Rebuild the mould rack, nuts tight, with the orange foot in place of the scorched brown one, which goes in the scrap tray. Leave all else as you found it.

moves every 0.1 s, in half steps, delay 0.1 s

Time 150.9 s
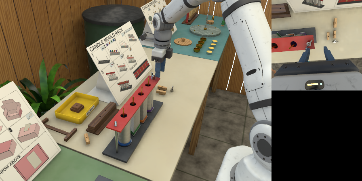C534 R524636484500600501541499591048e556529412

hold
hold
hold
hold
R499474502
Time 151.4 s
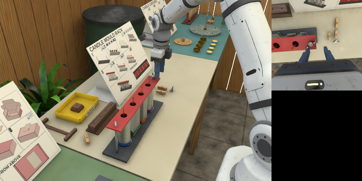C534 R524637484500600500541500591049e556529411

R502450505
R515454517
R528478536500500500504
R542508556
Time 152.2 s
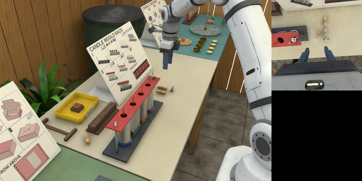C534 R537636500500600500541500591053e561537422

R534586544
R524594532
R516596520
R509582510
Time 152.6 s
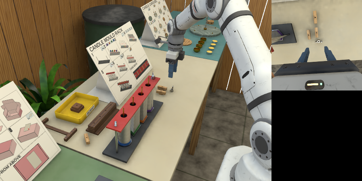C534 R544655509500600500541500591053e563550432

R503562503
R500532500
hold
R500500500
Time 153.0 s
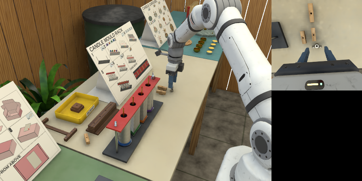C534 R544666510500600500541500591053e562555435

hold
R500502500
R500516500500502500500
R500532500500504500500
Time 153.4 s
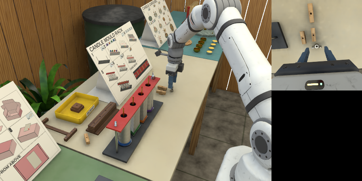C534 R544667510500600500542500591053e562556436

R500536500
R500528500500502500500
R501518498
R500510500
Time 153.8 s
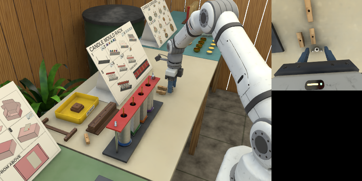C534 R544674510500600500543500590053e562559437

hold
hold
R500500500500500500460
R500500500500500500460
R500500500500500500460
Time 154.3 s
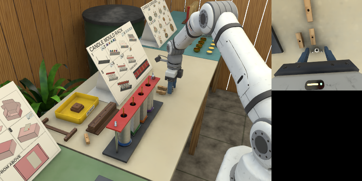C534 R544674510500600500543500590050e562560438

R500500500500500500460
R500500500500500500490
R500500500500500500490
R500500500500500500490
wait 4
R500474500
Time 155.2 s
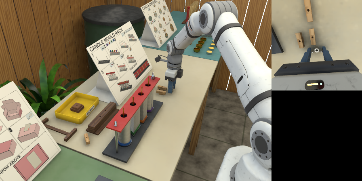C534 R544674510500600500543500590039e562560438

R500446500
R500438500
R502450501
R502472501
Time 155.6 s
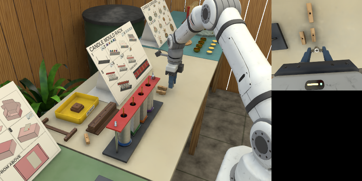C534 R544664510500600500543500590039e562554434

R500488500
hold
hold
R499468497
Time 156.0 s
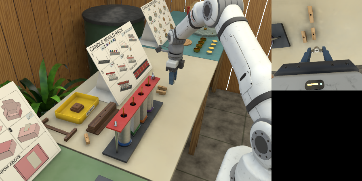C534 R544662510500600500543500590039e563553434

R497434492
R489410480
R482404466
R472408452
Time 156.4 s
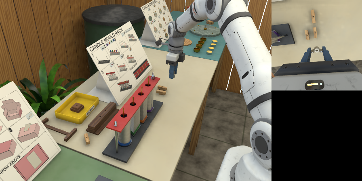C534 R543647507500600500543500590039e563542426

R463420437
R457436426
R452450417
R450464412
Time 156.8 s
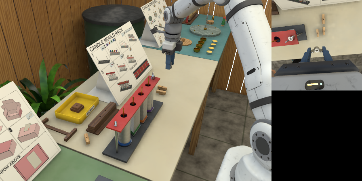C534 R534631493500600500543500590039e560528413

R447474409
R445482408
R446488406500498500500
R446494406
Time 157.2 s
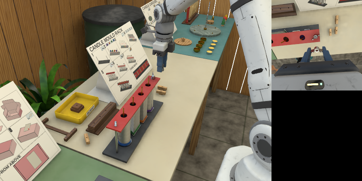C534 R523626473500600500543499590039e557519399

R446498406
R446500406
R446502406
R446502406
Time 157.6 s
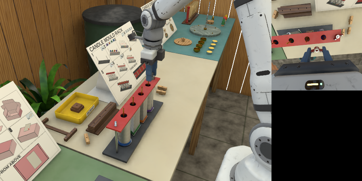C534 R510625452501600501543499590039e554514388

R446502406
R446502406497498501500
R446502406
R446502406
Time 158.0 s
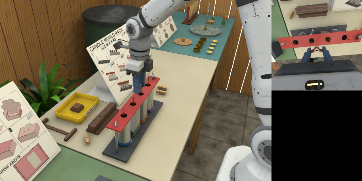C534 R498626432500600500542500591039e551512378

R445500408
R445502408
R448504411
R459512431500498500500
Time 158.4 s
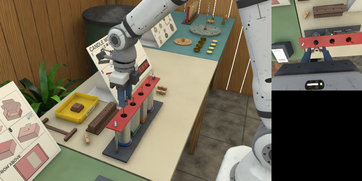C534 R487627411500600500542500591039e547511371

R475520457
R489516480
R496506494
hold
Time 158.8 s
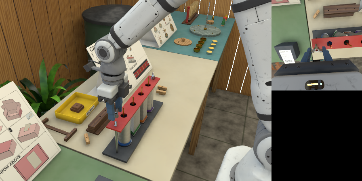C534 R482630403500600500541500591039e544512369

hold
R500510500
R498520499
R498524499
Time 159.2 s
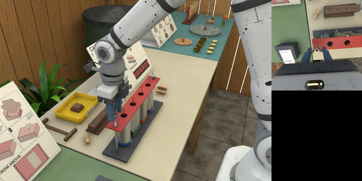C534 R482631403500600500541500591039e543512370

R500522500
R500524500
R500526500
R500518500
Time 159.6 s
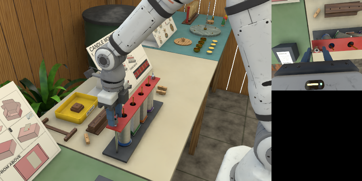C534 R481637403500600500541500591039e540514372

hold
hold
R500502500500500500514
R500502500500500500510
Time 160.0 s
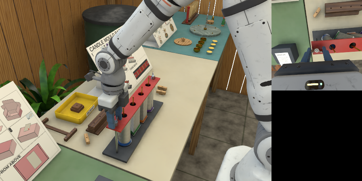C534 R482638403500600500541500591039e540514372

hold
hold
hold
hold
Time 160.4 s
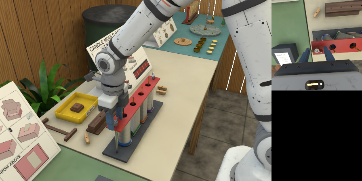C534 R482638403500600500541500591049e540514372

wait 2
R484492506
R472486510
R474488496
R488494478
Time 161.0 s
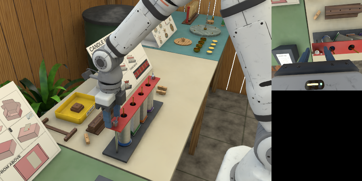C534 R478636404500600500541500591049e538515372

R523496475500494500500
R552498478499486502500
R551500465499484502500
R529500447500484500500
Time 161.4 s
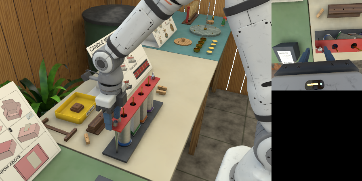C534 R484636399500600500535500594049e544512368

R487500449501484498500
R456500466499484497500
R442500500498484499500
R445502527499484502500
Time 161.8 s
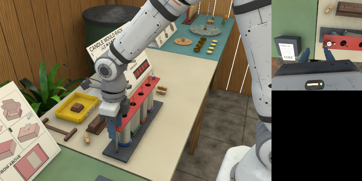C534 R480636390501600500524500597049e540513366

R474500548499484502500
R508500553500484500500
R542500539500482500500
R566500514500482500500
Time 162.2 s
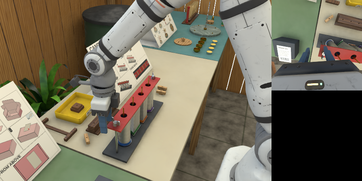C534 R477636400500600500512500599049e539514370

R566500482502484501500
R550500458502484501500
R509500447500484500500
R474500452499484497500
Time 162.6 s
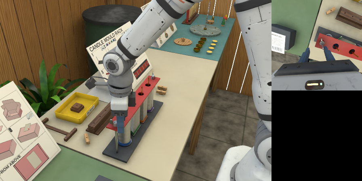C534 R488636395499600500499500600050e546510366

R447500476499484497500
R438502502500484500500
R456502534499484502500
R487500553499484502500
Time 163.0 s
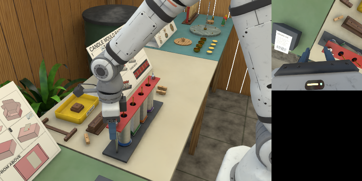C534 R479636391500600500488500599049e541513366

R524498551499484502500
R554500538500484500500
R568500509500484500500
R562500480500484500500
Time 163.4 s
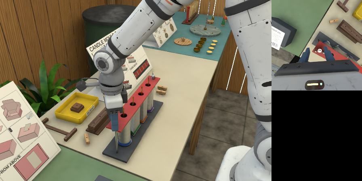C534 R484636401500600500475500597049e544512370

R530500454501484498500
R495500444501484498500
R463500459500484500500
R443500481500484500500
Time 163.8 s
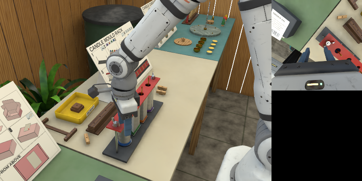C534 R488636392500600500463500593049e545510365

R444500514500484500500
R463502541500484500500
R502500557500484500500
R535500556499482502500
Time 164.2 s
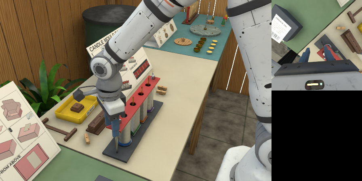C534 R479636396500600500452500588049e540513369

R560500532499482502500
R568500504500484500500
R547500470501484498500
R517500449501484498500
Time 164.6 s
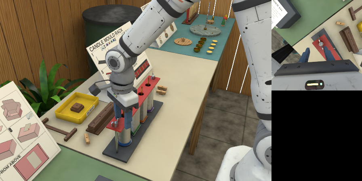C534 R491636401499600500441500581050e547510369

R483500447501484498500
R456500460500484500500
R444502490500484500500
R451502523500484500500
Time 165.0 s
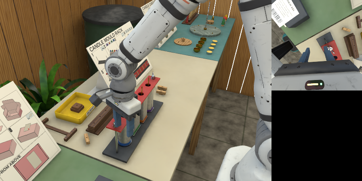C534 R486636392500600500431500573049e544511366

R482500549499484502500
R508500558499484502500
R506508542
R491514522500498500500
